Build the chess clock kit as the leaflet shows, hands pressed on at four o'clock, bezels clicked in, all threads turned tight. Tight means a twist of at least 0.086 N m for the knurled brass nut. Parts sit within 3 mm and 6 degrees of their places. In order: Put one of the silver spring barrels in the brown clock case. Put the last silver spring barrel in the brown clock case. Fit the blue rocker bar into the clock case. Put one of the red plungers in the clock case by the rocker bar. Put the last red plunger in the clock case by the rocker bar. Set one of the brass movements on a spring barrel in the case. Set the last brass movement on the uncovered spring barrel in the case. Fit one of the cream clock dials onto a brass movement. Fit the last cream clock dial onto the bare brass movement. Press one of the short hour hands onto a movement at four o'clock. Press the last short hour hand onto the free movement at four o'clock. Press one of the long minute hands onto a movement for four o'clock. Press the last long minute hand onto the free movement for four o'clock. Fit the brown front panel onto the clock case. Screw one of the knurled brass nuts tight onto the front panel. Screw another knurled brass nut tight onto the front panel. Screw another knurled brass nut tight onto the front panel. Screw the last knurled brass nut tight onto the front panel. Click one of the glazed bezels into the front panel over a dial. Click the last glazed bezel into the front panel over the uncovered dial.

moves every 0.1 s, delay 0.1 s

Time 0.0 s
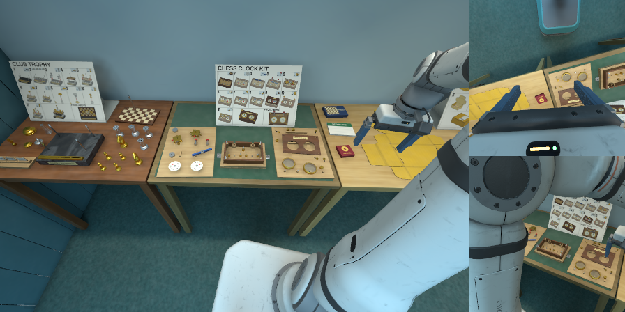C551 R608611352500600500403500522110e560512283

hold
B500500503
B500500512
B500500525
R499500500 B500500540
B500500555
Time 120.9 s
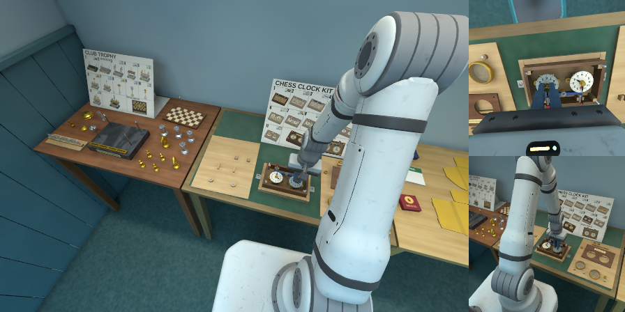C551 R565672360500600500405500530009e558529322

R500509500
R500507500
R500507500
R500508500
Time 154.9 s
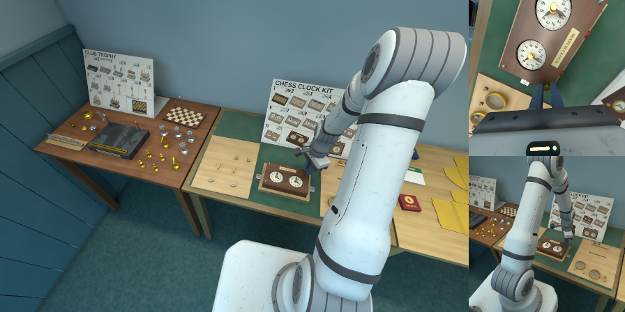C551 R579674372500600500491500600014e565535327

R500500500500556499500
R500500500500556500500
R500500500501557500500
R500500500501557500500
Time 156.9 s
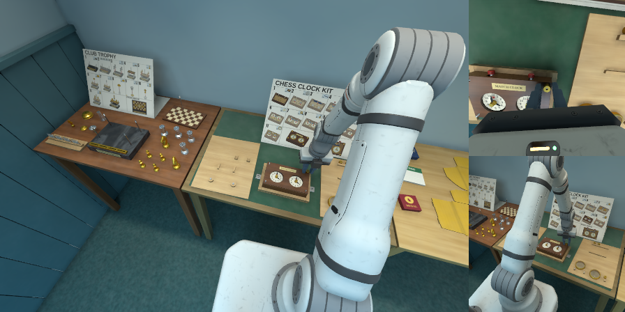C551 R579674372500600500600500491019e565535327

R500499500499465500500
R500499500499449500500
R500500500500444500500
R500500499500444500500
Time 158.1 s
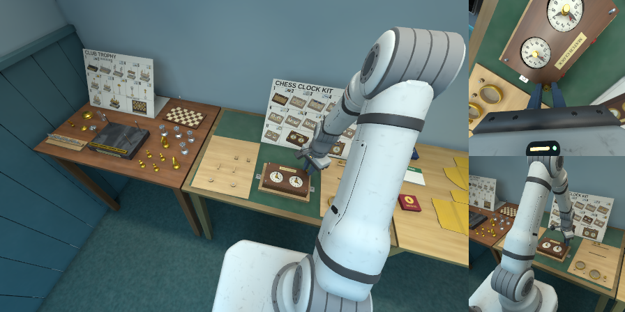C551 R579674372501600499430501572019e565535327

R500500500500443501500
R500500500500444501500
R500499499499444500500
R500499500499443500500
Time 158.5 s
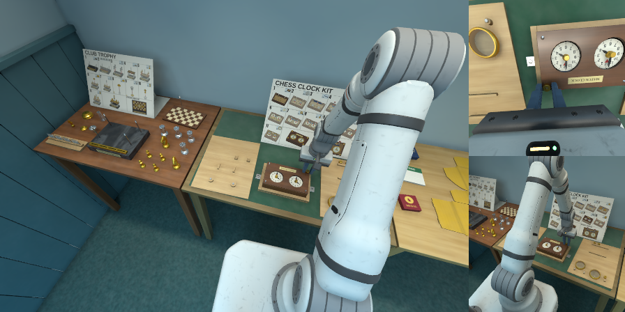C551 R579674372500600499400500496019e565535327

R500500500500443500500
R500500500500444500500
R500500500500444500500
R500500500500443500500
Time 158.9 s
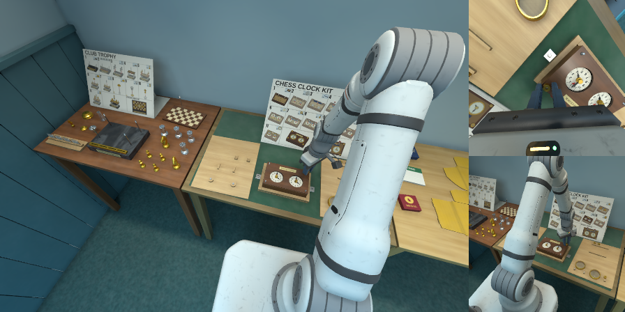C551 R579674372501600499429500430019e565535327

R500500500500443500500
R500499500499444500500
R500499500499444500500
R500500500500443500500
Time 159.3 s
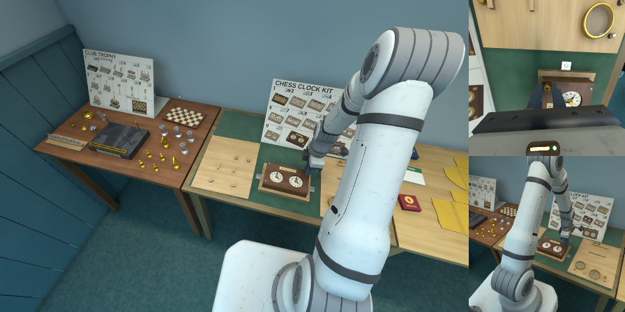C551 R579674372501600499505499400019e565535327

R500500499500443501500
R500500499500444501500
R500500500500444500500
R500500500500456500500
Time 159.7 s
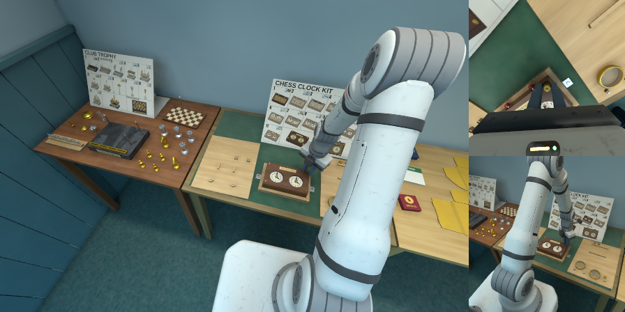C551 R579674372501600500583499444019e565535327

R500500500500478500500
hold
hold
R500499500500500500490
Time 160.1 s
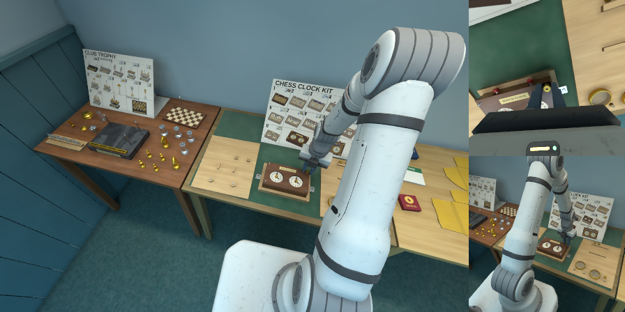C551 R579674372500600500589500454019e565535327

hold
hold
hold
R500500500500504500500
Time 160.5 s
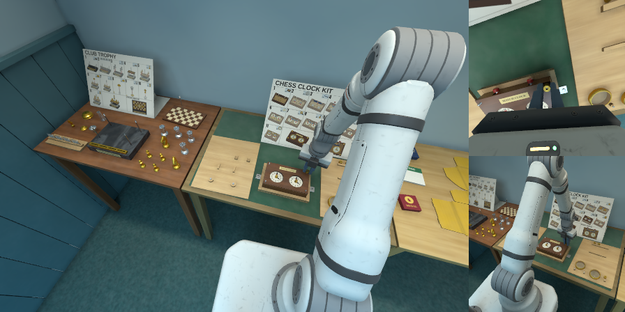C551 R579674372500600500589500454014e565535327

R500501500500524500495
R500501500500545500500
R500501500500554500500
R500501500500556500500
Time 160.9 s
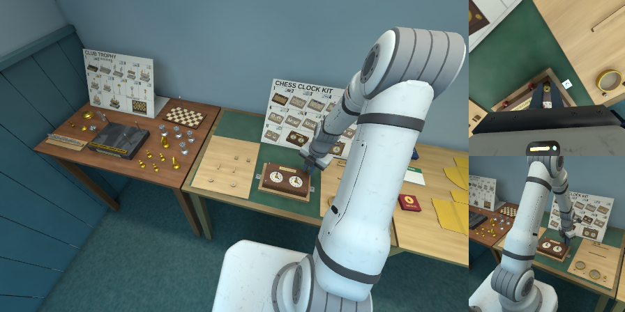C551 R579674372500600500552499415014e565535327

R500501500500557500500
R500501500500557499500
R499501500500557499500
R499501500501557500500
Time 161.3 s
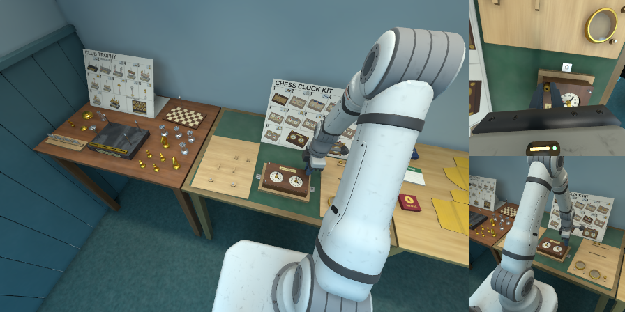C551 R579674372501600499461500408014e565535327

R500501500501557500500
R500501500500557500500
R500501500500557500500
R500501500500556500500
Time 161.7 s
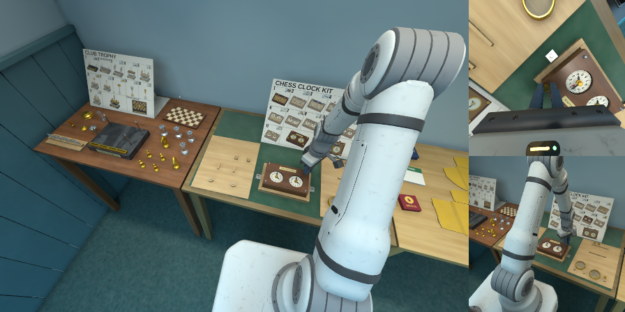C551 R579674372500600499405500468014e565535327

R500501500501556500500
R500501500501557499500
R500501500500557500500
R500501500500557500500
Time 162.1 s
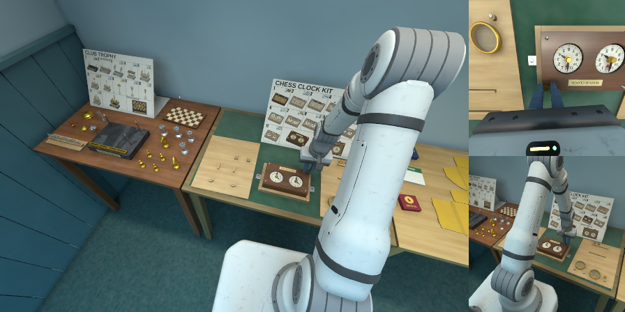C551 R579674372500600500408500540014e565535327

R500501500500557500500
R500501500500556499500
R500501500500556499500
R500501500500557500500
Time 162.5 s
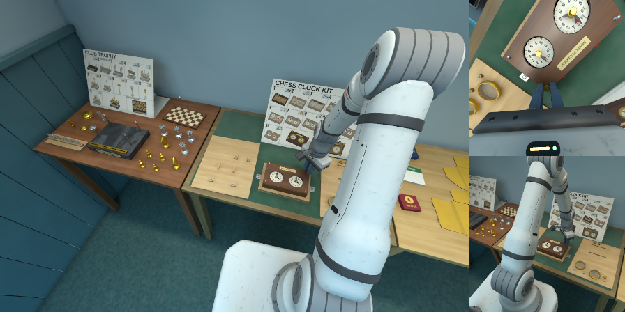C551 R579674372500600499479501598014e565535327

R500501500501557500500
R500501500501556499500
R500501500500556500500
R500501500500557500500
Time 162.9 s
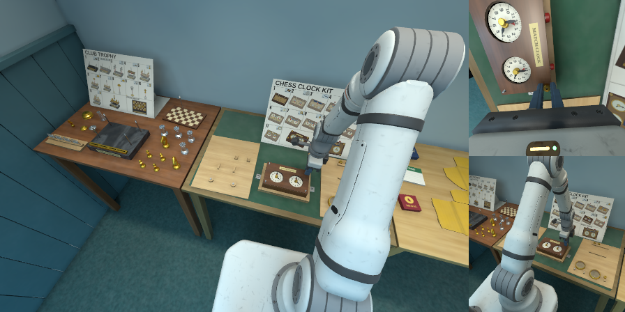C551 R579674372500600500550500587014e565535327

R500501500500557500500
R500501500500556500500
R500501500501556500500
R500501500501553499500
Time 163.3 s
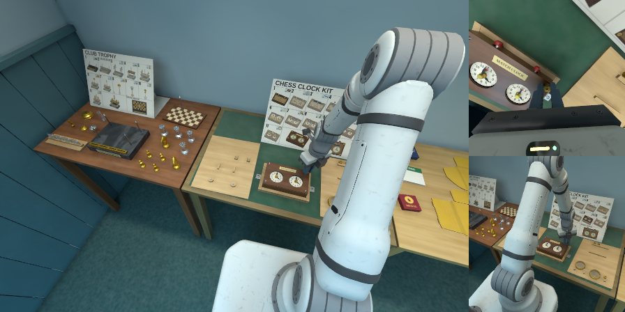C551 R579674372500600500598500520014e565535327

R500501500500533499500
R500501500500512500500
hold
hold
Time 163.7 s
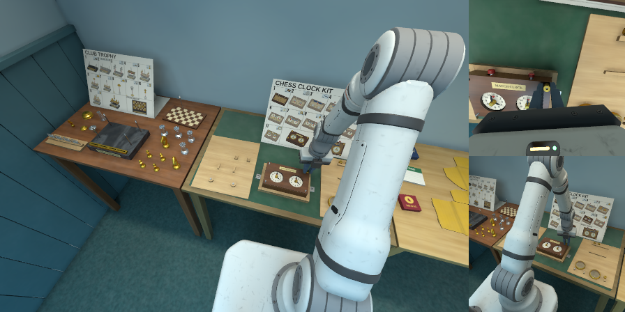C551 R579674372500600500600500490014e565535327

R500501500500499500510
R500501500500499500505
hold
hold
hold
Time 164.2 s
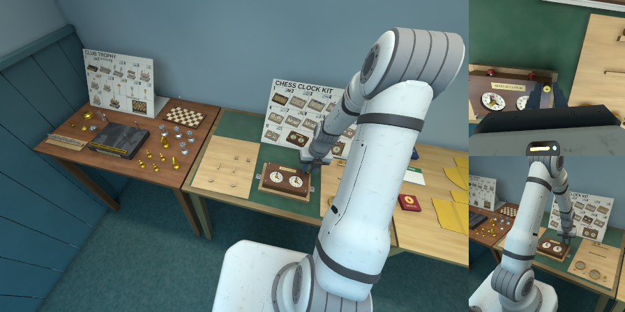C551 R579674372500600500600500491019e565535327

hold
R500499500500496500500
R500499500500477500500
R500498500500456500500
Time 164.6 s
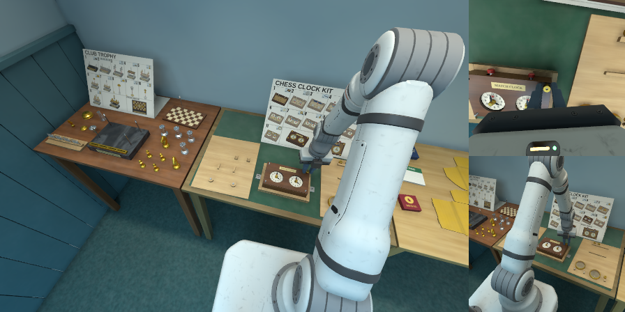C551 R579674372500600500600500505019e565535327

R500499500500446500500
R500499499499444500500
R500500499499443500500
R500500500500443500500
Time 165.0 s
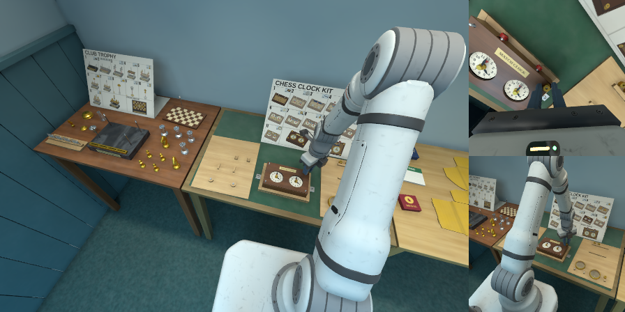C551 R579674372501600499572500569019e565535327

R500500500500444500500
R500500500500444500500
R500500500499443501500
R500500500499443500500
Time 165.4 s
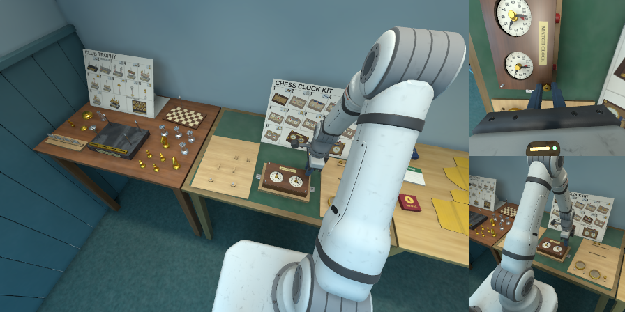C551 R579674372501600500496500600019e565535327

R500499500500444500500
R499499500500444500500
R500500500499443500500
R500500500499443500500
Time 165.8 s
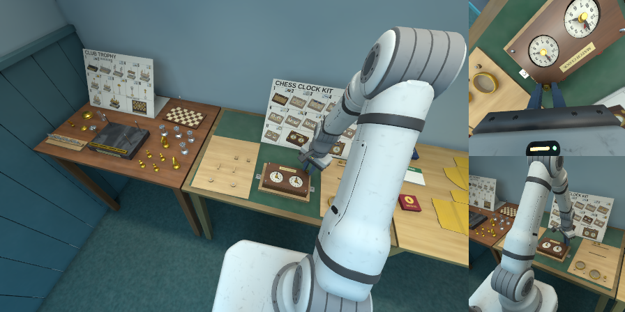C551 R579674372501600500423501563019e565535327

R500500500500444500500
R500500499500444500500
R500500499499443500500
R500500500499443500500
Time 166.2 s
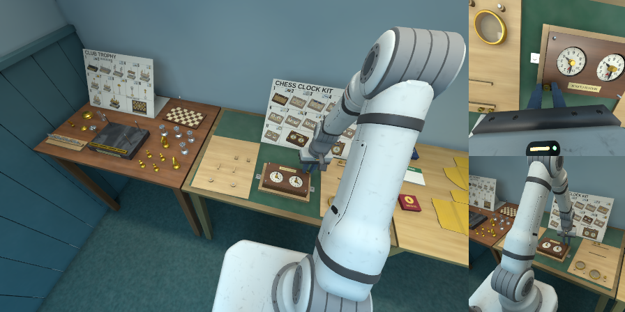C551 R579674372501600500401501484019e565535327

R500500500500444501500
R500499500500444501500
R500499500500443500500
R500500500500443500500
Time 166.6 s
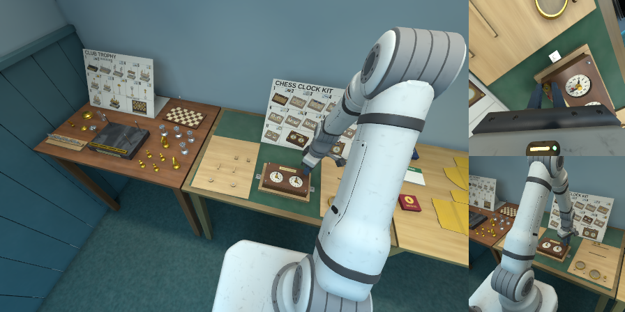C551 R579674372500600500455500411019e565535327

R500500500500444500500
R500500500500444500500
R500500500500444500500
R500500500500443500500
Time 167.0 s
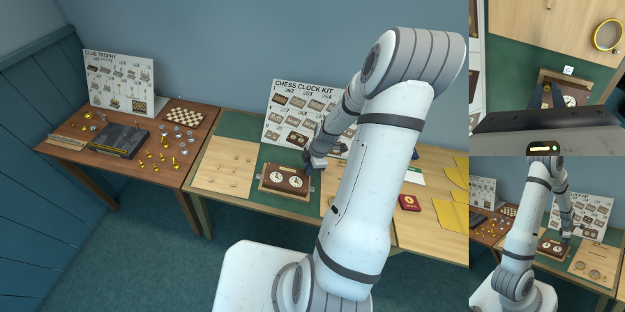C551 R579674372500600500527500404019e565535327

R500500500500443500500
R500500500500447500500
R500499500500467500500
R500499500500488500500
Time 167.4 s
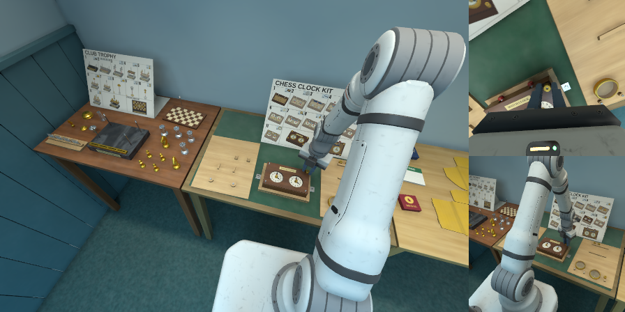C551 R579674372500600500587500451019e565535327

hold
hold
R500500499500501500488
hold
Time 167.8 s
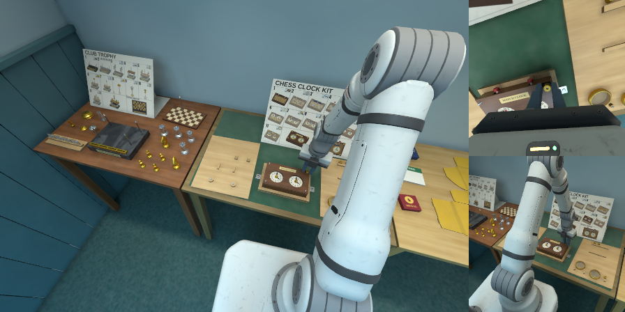C551 R579674372500600500589500454019e565535327

R500500500
hold
hold
hold
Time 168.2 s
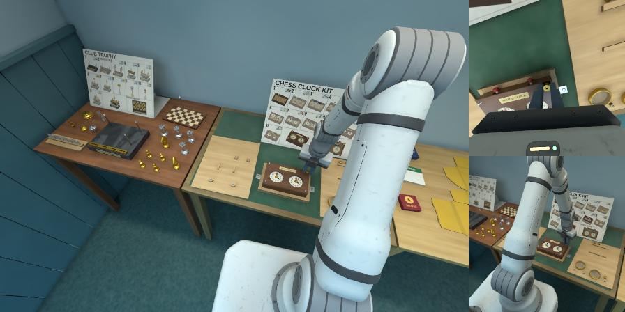C551 R579674372500600500589500454014e565535327

R500500500500503500500
R500501500500523500500
R500502500500544500500
R500503500500554500500
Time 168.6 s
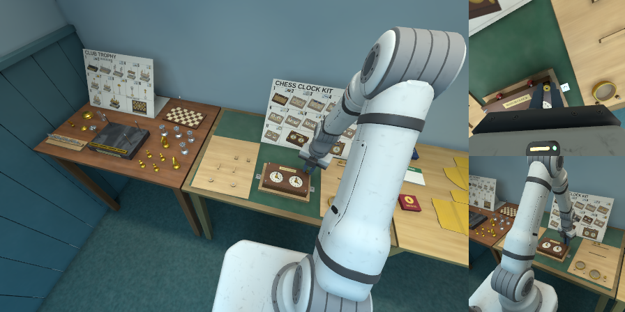C551 R579674372500600500569500428014e565535327

R500503500500556500500
R500503500500556499500
R500503500500557499500
R500503500500557500500
